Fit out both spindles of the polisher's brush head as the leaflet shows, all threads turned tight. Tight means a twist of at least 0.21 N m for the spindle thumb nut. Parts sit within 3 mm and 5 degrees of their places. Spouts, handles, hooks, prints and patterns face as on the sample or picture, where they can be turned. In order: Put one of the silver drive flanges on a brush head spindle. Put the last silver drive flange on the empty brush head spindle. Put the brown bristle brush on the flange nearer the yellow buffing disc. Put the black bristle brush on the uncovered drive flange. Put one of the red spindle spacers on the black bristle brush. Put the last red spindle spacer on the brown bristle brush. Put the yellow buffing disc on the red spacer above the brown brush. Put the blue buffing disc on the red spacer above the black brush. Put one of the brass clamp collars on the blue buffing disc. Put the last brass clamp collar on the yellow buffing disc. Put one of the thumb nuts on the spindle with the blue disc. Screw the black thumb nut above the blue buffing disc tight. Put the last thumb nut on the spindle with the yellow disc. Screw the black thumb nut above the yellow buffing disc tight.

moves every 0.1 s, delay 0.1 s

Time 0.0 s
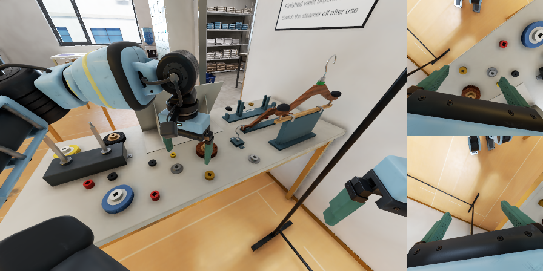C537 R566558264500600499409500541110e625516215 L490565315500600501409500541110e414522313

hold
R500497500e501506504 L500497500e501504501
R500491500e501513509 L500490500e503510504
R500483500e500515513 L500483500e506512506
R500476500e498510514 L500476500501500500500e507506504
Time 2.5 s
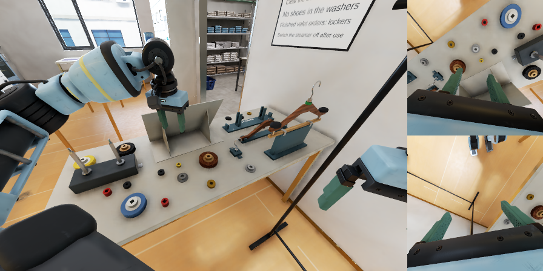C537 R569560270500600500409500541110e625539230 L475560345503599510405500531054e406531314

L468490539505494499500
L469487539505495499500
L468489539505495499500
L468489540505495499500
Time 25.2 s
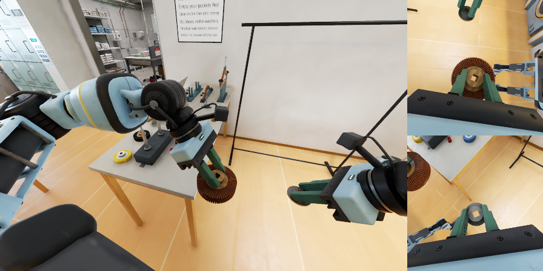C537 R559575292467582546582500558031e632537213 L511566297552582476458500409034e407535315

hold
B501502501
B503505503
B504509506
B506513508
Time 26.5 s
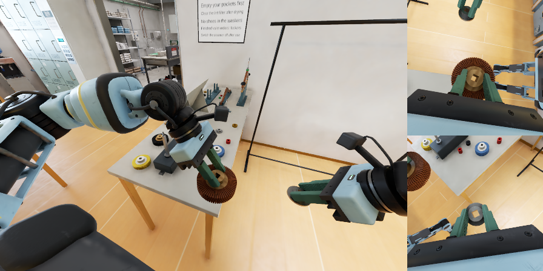C537 R559575292467582546582500558031e632537213 L511566297552582476458500409034e406535315

B517536523
B517538523
B517539524
B518540524
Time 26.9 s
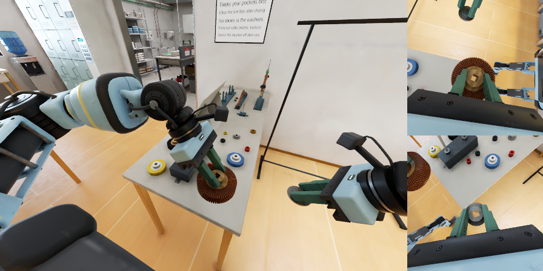C537 R559575292467582546582500558031e634537210 L511566297552582476458500409034e409535314

B518540524
B518539524
B518539525
B517538524
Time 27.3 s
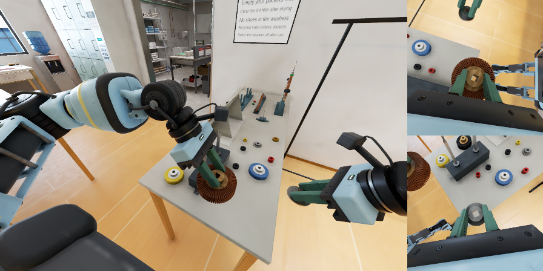C537 R559575292467582546582500558031e634537210 L511566297552582476458500409034e409535314

B516537523
B516535522
B516534521
B515532519
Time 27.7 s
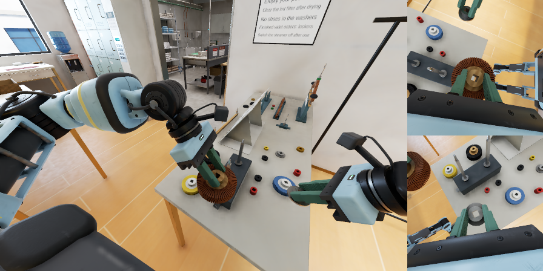C537 R559575292467582546582500558031e634537210 L511566297552582476458500409034e409535314

B513529518
B512526517
B511523515
B509521512
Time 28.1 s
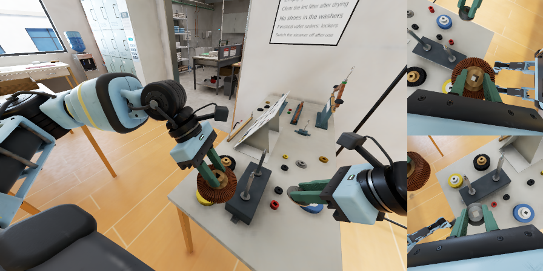C537 R559575292467582546582500558031e633537211 L511566297552582476458500409034e408535315

B508518510
B507514509
B505510507
B503506504
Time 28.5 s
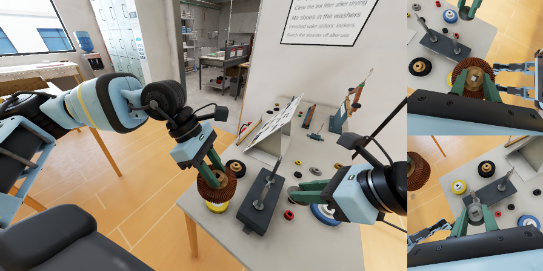C537 R559575292467582546582500558031e633537212 L511566297552582476458500409034e408535315

hold
hold
hold
hold
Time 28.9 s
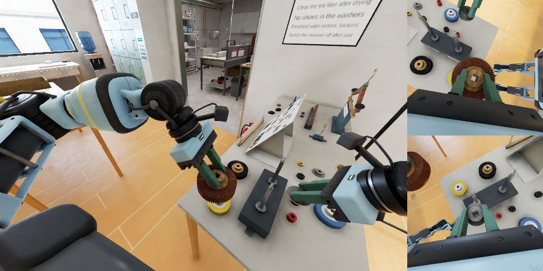C537 R559575292467582546582500558031e632537213 L511566297552582476458500409034e407535315

hold
R498500503
R496500505
R497500504501500500500
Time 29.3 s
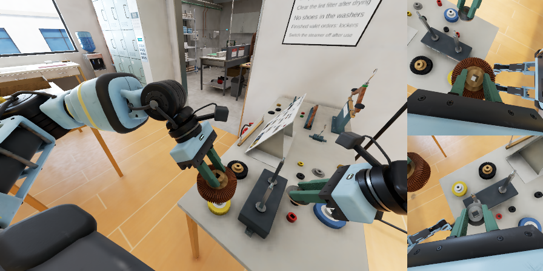C537 R558575293467582546582500558031e632537214 L511566297552582476458500409034e407535315

hold
hold
hold
R500499500
hold
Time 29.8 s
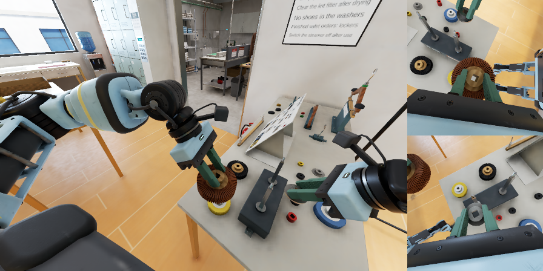C537 R558575293467582547582500558031e632538215 L511566297552582476458500409034e407535315

hold
R500499500
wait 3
R492502510
R483504521
R479507525500499500500
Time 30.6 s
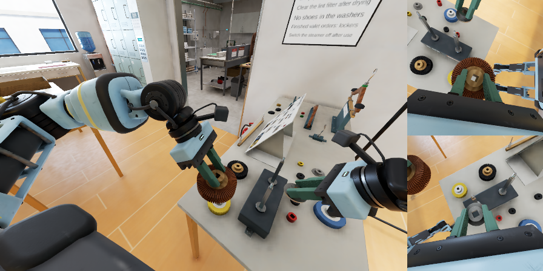C537 R557575295467582547582500558031e631538217 L511566297552582476458500409034e407535316

R482508522500499499500
R489511513
R496514505
R500515501
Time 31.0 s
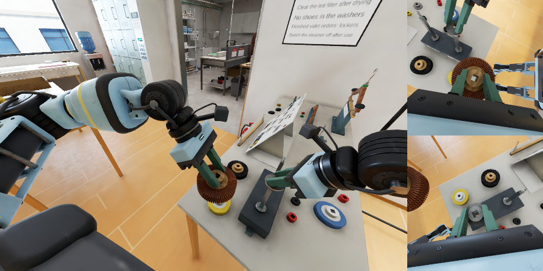C537 R549579304467582546581499559031e626539228 L511566297552582476458500409034e407535315

R500514500e501504499
R500515500
R500517500
R500526499
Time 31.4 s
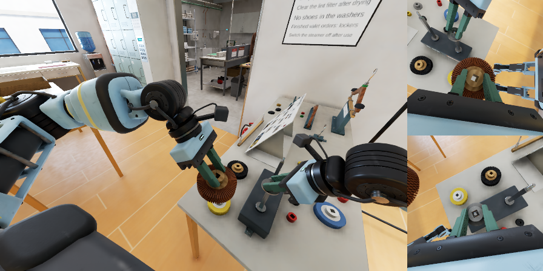C537 R549585304467582547581499559031e626542228 L511566297552582476458500409034e407535315

R500535500
R500540500
R500540500e499520499
R500536500e498516500
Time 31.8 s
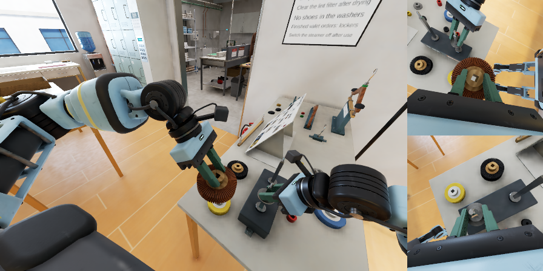C537 R549599304467582546581500559031e626550228 L511566297552582476458500409034e407535315

R500530500e498514500
R500522500
R500515500
R500507500
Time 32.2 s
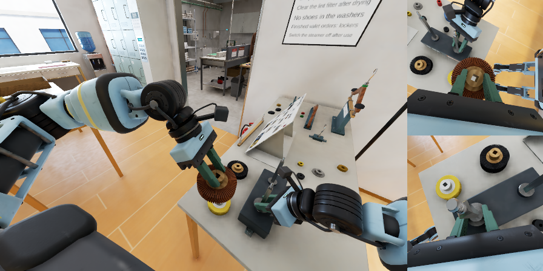C537 R549612304467582546581500559031e625556228 L511566297552582476458500409034e407535315

hold
hold
R500500500500500500500
hold
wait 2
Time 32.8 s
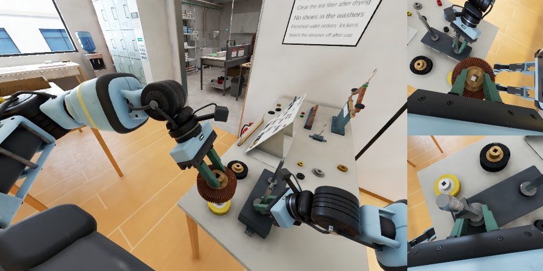C537 R549614304467582547581500559031e625557228 L511566297552582476458500409034e407535315

R500500500500500500517
hold
hold
hold
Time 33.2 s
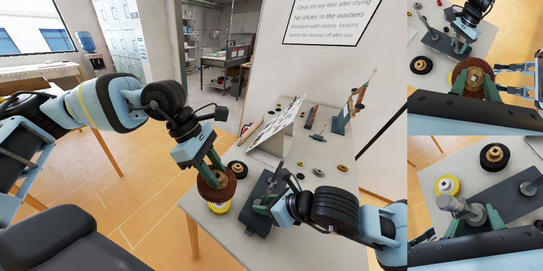C537 R549614304467582547581500559048e625557228 L511566297552582476458500409034e407535315

hold
R505493494
R511484486
R521479482500501500503
R530480481501502501500
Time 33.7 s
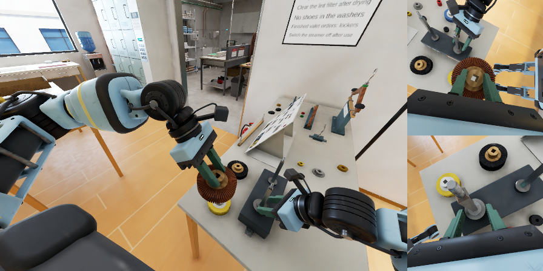C537 R551610301467582547581500559048e627555224 L511566297552582476458500409034e407535315

R539488493502505502500
R545497510503510502500e509495475
R547504523503513502500e504498487
R545506529503514502500
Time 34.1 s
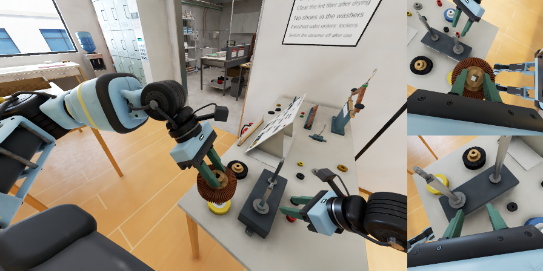C537 R570605300470579553587500549051e633552211 L511566297552582476458500409034e407535315

R544507531503514502500
R544507532503514501500
R544507532503515501500
R542507533503515501500e496504511
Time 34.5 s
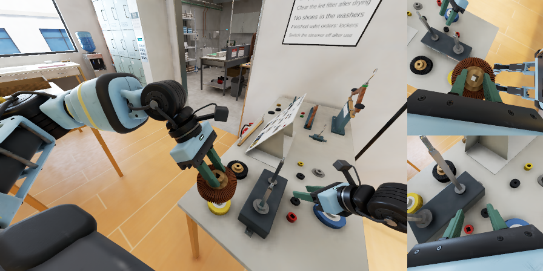C537 R589609313480577561595500530051e633554210 L511566297552582476458500409034e407535315

R542507533503515500500e495503514
R543507533504514500500e493506517
R543508533504514500500e492507517
R543507533504515500500
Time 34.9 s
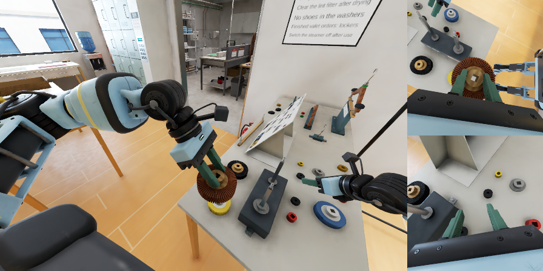C537 R605612326492574567599500512051e631556216 L511566297552582476458500409034e407535315

R542507532503515500500
R542507532503515500500
R543507533503515499500
R542507532503514499500
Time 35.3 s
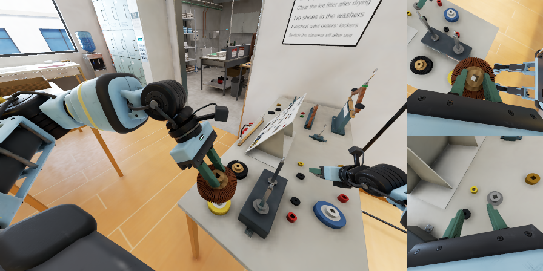C537 R626615341508570571599501487051e625559226 L511566297552582476458500409034e407535315

R536506527503512499500
R527505520503510499500
R516503513502506499500
R508501507501503500500
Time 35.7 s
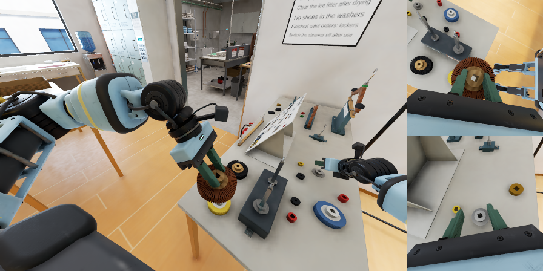C537 R640618351521568571596500471051e617563237 L511566297552582476458500409034e407535315

hold
hold
hold
hold
hold
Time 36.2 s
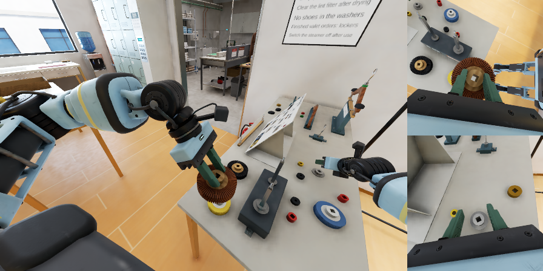C537 R641618352522567571595501470051e615563240 L511566297552582476458500409034e407535315

hold
R500501500
hold
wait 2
R499510500500500499500
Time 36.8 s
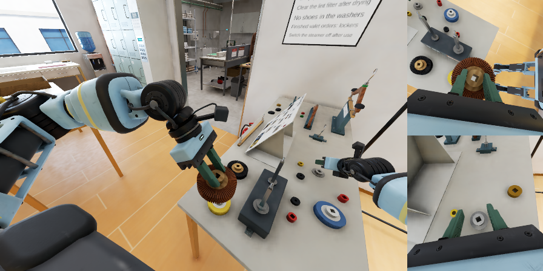C537 R641618352522567571595501470051e614563240 L511566297552582476458500409034e407535315

R499519500
R499522500
R500518500
R500516500
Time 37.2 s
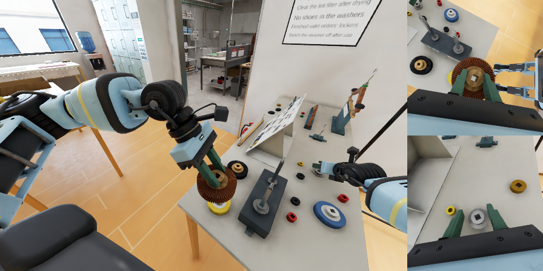C537 R641625352522567571595500470051e612566241 L511566297552582476458500409034e407535315

R500514500
R500508500
hold
hold
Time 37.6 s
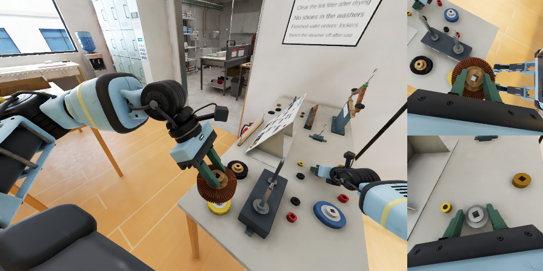C537 R641630352522567571595500470051e610569243 L511566297552582476458500409034e407535315

R499500500500500500468
hold
R500500500
hold
hold
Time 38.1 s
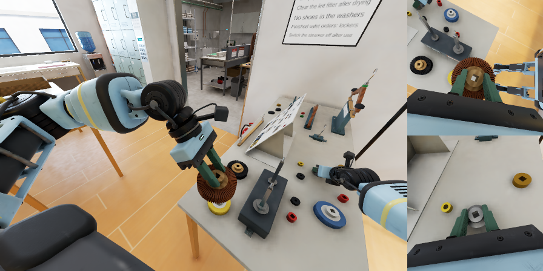C537 R641630352522567571595500470031e610569243 L511566297552582476458500409034e407535315

hold
R499483499500499500500
R496466497500497500500e520479488
R486457491500493500500
R472459484500488500500
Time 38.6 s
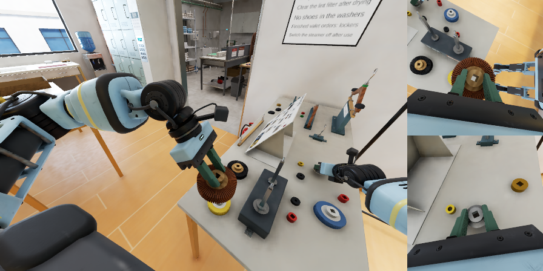C537 R640623352521567571596500472031e614565240 L511566297552582476458500409034e407535315

R463462479500484500500
R458466477500481500500
R455469476500480500500
R454470475500480500500
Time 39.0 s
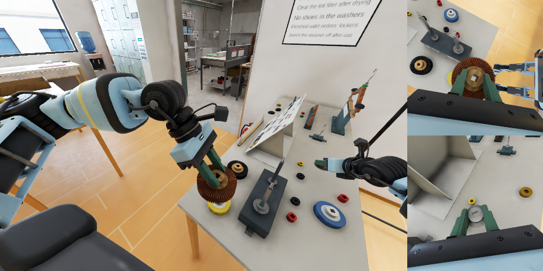C537 R626607344506567574600499493031e625557227 L511566297552582476458500409034e407535315

R454469475500480500500
R454469475499480501500e509485483
R455469474499481501500e507485487
R455469474500481500500e506488487
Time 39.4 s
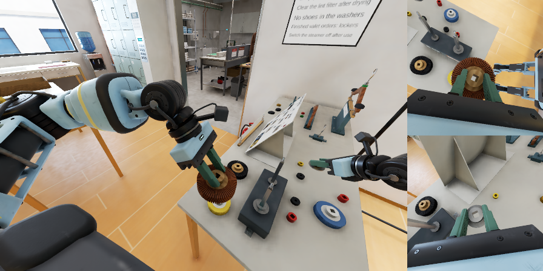C537 R607594333485567573598499521031e630551218 L511566297552582476458500409034e407535315

R455469474500480500500e504490491
R456469475500480500500
R463474479500484500500
R472481484500488501500
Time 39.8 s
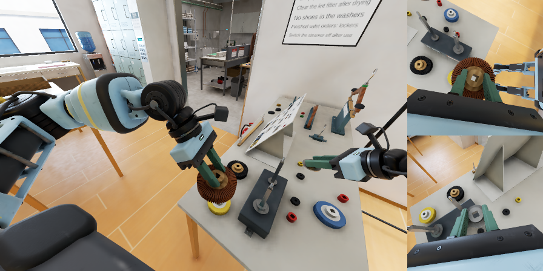C537 R588581322465567565588499547031e632546213 L511566297552582476458500409034e407535315

R483488490500492501500
R492494496500496500500
hold
R499499500
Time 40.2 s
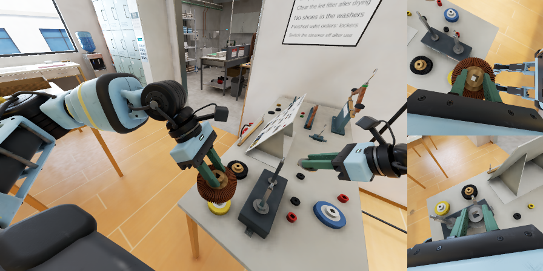C537 R580575318457567561582500558031e632545213 L511567297552582476458500409034e407535315

hold
hold
R492501511500499501500
R483503522
R477504528
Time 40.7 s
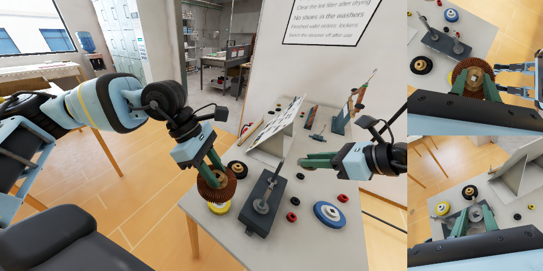C537 R578575319457567560581500558031e632545215 L511566297552582476458500409034e407535316

R479505527501500500500
R486509518
R494513508e496504507
R499514502e499504501
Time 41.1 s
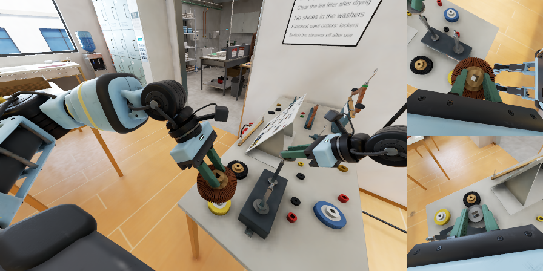C537 R570578330456567560581500559031e627547226 L511567297552582476458500409034e407535315

R500515500e500505499
R500516500e500507499
R500518499e500508499
R501525500e500512498
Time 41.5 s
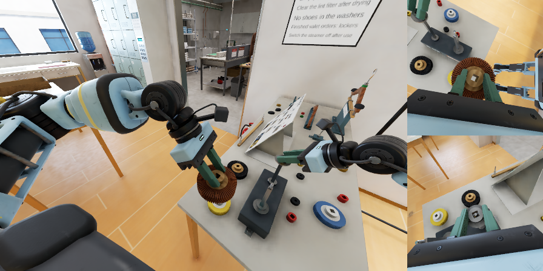C537 R570585330456566561581500559031e626549227 L511567297552582476458500409034e407535315

R501534500e499515499
R500540500e498518499
R500540500e497518500
R500537500e496517501
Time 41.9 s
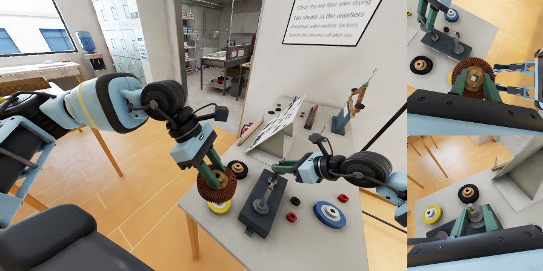C537 R570598330456566560581500559031e626555227 L511566297552582476458500409034e407535315

R500532500e496515501
R500523500e497511501
R500516500e498507500
R500507500
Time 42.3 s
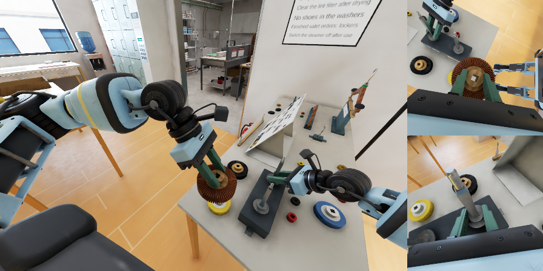C537 R570612330456566561581500559031e624562227 L511566297552582476458500409034e407535315

hold
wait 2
R500500500
hold
hold
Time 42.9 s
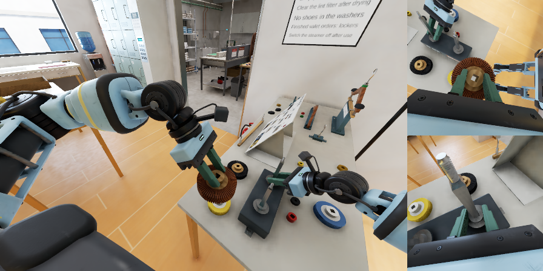C537 R570613330456566561581500559031e624562227 L511567297552582476458500409034e407535315

hold
R500500500500500500517 L513502508
R501499499 L526504517
R506491493 L537506524
R513483487 L540506526
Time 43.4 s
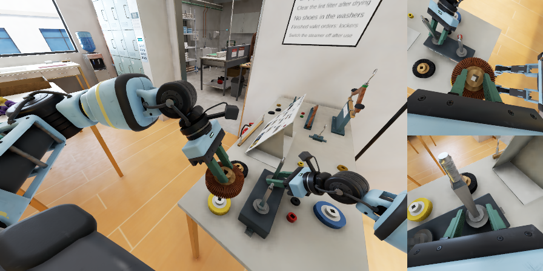C537 R570613330456566560581500559048e624562227 L518568302552582476458500409034e412535317

R525483485499503500500 L535505522
R536489486497507499500 L526504517
R544497491497511498500 L515502511
R549505495496514498500 L507501505e507498501
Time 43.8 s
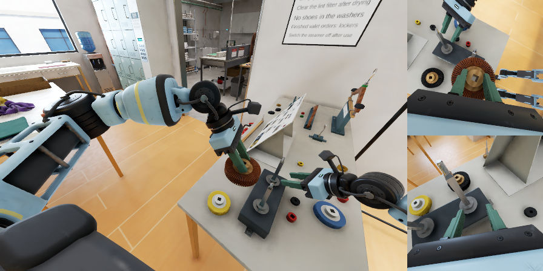C537 R582607324461568562585500553048e629559219 L532570310552582476458500409034e426537321

R552510497495514498500e506494488 Le501497499
R553510497495514498500
R553509497495515498500
R552512495495515498500
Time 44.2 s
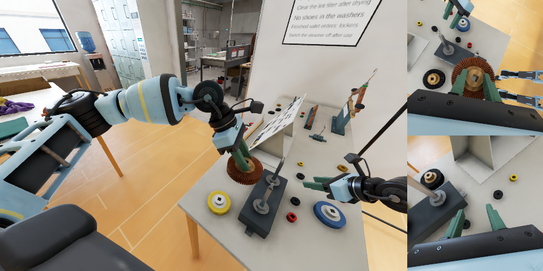C537 R605611322476573564594501534048e632556213 L533570311552582476458500409034e428536321

R552510496495514498500
R552510496495514499500
R551510496495514499500
R549510496495514499500e499497503
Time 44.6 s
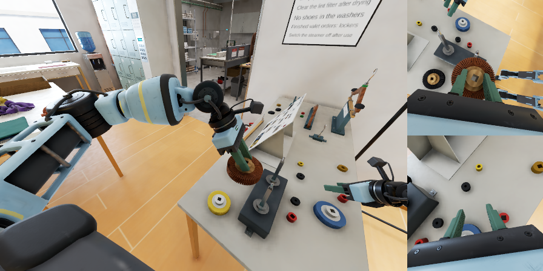C537 R627615320491578561599501513048e632556211 L533570311552582476458500409034e428536321

R541508496496512499500
R530505497497509500500
R518503498498505500500
R508501500
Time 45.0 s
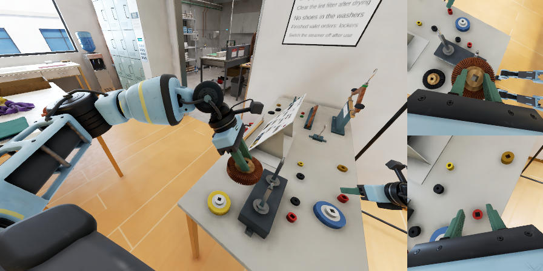C537 R643619318501582557600501498048e632556212 L533570311552582476458500409034e428536321

R503501500500501500500
hold
hold
hold
L514500494
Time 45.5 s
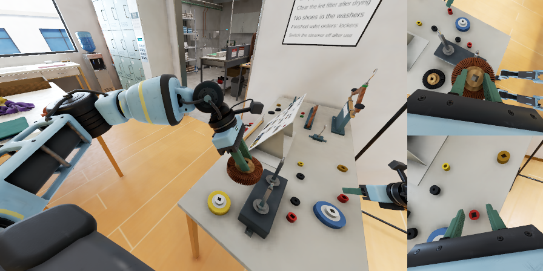C537 R644619318501582557600501496048e632556213 L533570311552582476458500409034e428536321

L527500488
R500500500 L536500484500499500500
L538500484500499499500
L531503486
